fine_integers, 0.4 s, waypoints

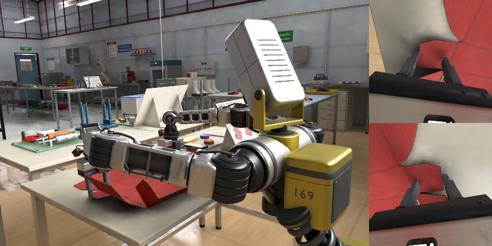R 580 -112 23, 0 5 -100, -1 -100 -5, 52. L 581 235 24, 0 -5 -100, 0 -100 5, 52. Base. Camera -320 743 432, 68 -71 -18, -73 -68 -3
58004,-11178,2309,-30958,170,-14,5216,58120,23468,2428,30888,44,-78,5243,0,0,0

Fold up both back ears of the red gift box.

57911,-9224,5343,-30751,64,-32,5000,58122,21544,5373,30700,-104,-15,5030,1,-4,-2
